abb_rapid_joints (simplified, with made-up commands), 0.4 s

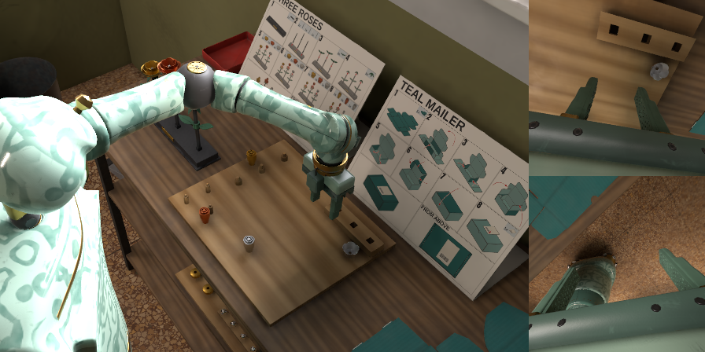R joints 95 57 -77 92 131 -124 77, 521 -355 226, 0 0 -100, 0 -100 0, 110. L joints 91 39 -89 76 117 -102 96, 579 264 115, -1 0 -100, 45 -89 -1, 52. Torso joints 295. Base. Camera 312 -566 1127, 11 67 -73, 99 -17 -1
T_ROB_R: MoveAbsJ [94.8,57.3,-76.6,91.6,131.3,-124.2,77.2], v10, fine, tool0;
T_ROB_R: g_MoveTo 110.0;
T_ROB_L: MoveAbsJ [90.7,38.8,-89.2,76.0,116.7,-102.0,95.8], v10, fine, tool0;
T_ROB_L: g_MoveTo 52.2;
Set_torso [294.7];
Set_base [0.0,0.0,0.0];

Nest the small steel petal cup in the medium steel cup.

T_ROB_L: MoveAbsJ [87.0,22.5,-88.5,55.1,112.2,-97.6,92.0], v300, fine, tool0;
Set_base [-0.1,-0.3,0.0];
